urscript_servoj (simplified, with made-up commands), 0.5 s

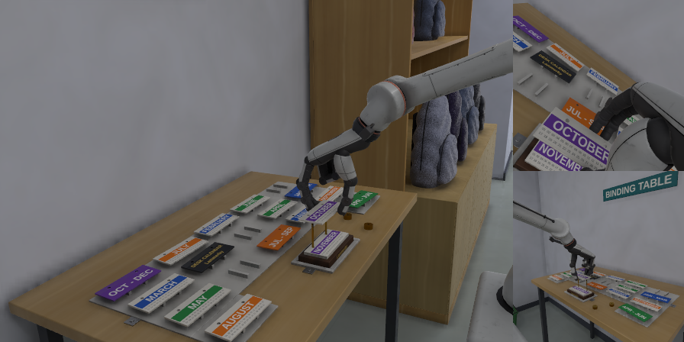R joints 3 -17 130 -5 35 -12, 525 10 114, 2 3 -100, 100 -3 1, 54, tips 22 29 176, 34 104 178, 9 104 178, -14 61 79, -31 59 72. Torso joints 376. Base. Camera 137 1026 542, 47 -83 -30, -88 -48 -5
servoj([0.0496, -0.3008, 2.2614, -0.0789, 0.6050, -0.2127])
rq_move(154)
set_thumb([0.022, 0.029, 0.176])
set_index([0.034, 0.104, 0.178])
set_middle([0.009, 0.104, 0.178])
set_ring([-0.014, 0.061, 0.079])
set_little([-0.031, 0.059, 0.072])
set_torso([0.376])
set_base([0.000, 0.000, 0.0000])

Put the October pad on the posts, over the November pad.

servoj([0.0719, -0.3117, 2.2703, -0.0696, 0.6202, -0.2494])
rq_move(181)
set_thumb([0.022, 0.035, 0.175])
set_index([0.034, 0.100, 0.177])
set_middle([0.009, 0.101, 0.177])
set_little([-0.030, 0.059, 0.072])
